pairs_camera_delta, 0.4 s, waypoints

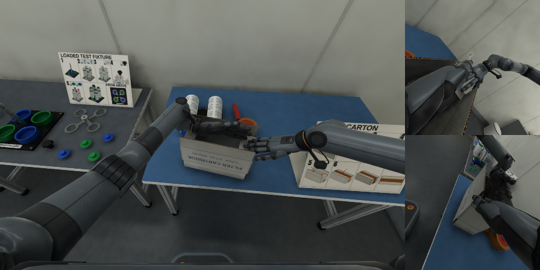R 263 97 658, 2 63 77, -91 -30 27, 29, tips 58 103 74, 33 143 96, 6 155 99, -22 144 97. L 97 33 617, 45 72 -53, -89 33 -32, 26, tips 58 -103 74, 33 -141 100, 6 -150 106, -22 -142 101. Base. Head 0 52. Camera 1517, 0 -62 -78

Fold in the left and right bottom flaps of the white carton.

R: position x=+0 y=+2 z=+3 rotation rx=-0.4 ry=+0.3 rz=-0.4 grip=-2 thumb thumb_x=+0 thumb_y=+0 thumb_z=+0 index index_x=+0 index_y=-1 index_z=+1 middle middle_x=+0 middle_y=-4 middle_z=+4 ring ring_x=+0 ring_y=+0 ring_z=+0 | L: position x=+3 y=+16 z=+20 rotation rx=-0.5 ry=+1.8 rz=-1.4 grip=+1 index index_x=+0 index_y=-3 index_z=-4 middle middle_x=+0 middle_y=-3 middle_z=-4 ring ring_x=+0 ring_y=-2 ring_z=-3 | base forward=+0 left=+0 turn_left=+0.1 | head pan=+0.0 tilt=+0.1
